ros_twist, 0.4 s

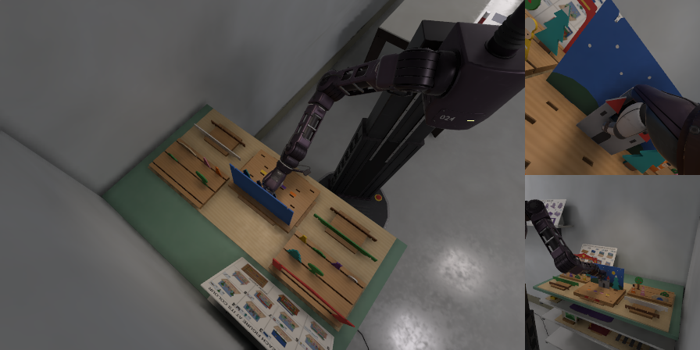R 269 -499 946, 21 -22 -95, 82 -49 29, 3, tips 13 30 105, 20 46 106, 5 46 105, -9 36 47, -18 35 43. Base. Camera 660 -472 1953, -42 -6 -90, -14 99 0

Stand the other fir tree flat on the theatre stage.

twist: {linear: {x: -0.003, y: 0.003, z: 0.046}, angular: {x: 0.00, y: 0.00, z: 0.00}}
gripper: {position: 0.013}
thumb: {thumb_x: 0.000, thumb_y: -0.004, thumb_z: 0.000}
index: {index_x: 0.000, index_y: 0.012, index_z: 0.000}
middle: {middle_x: 0.000, middle_y: 0.013, middle_z: 0.001}
ring: {ring_x: 0.001, ring_y: -0.003, ring_z: 0.016}
little: {little_x: 0.000, little_y: -0.004, little_z: 0.009}
cmd_vel: {linear: {x: 0.000, y: 0.000}, angular: {z: 0.000}}
